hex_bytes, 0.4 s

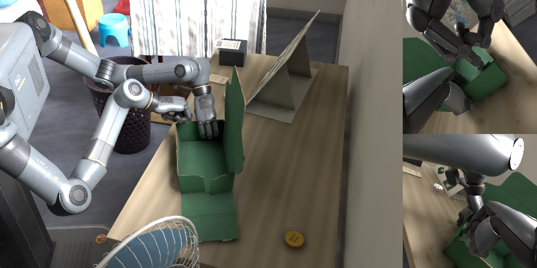R -75 827 1046, 28 96 8, 93 -29 23, 0, tips 23 44 81, 24 48 124, 6 44 75, -13 41 67. L 1 891 1061, 14 99 6, -14 -4 99, 6, tips 17 -35 123, 24 -56 124, 6 -58 125, -14 -59 121. Base. Camera 926, -1 64 76, 100 2 0

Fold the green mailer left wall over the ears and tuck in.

7FC7FD811800800800FFF8008008008028017FC800800800800800800800800800800800800FEC800800800800800800800800800800800800800800800
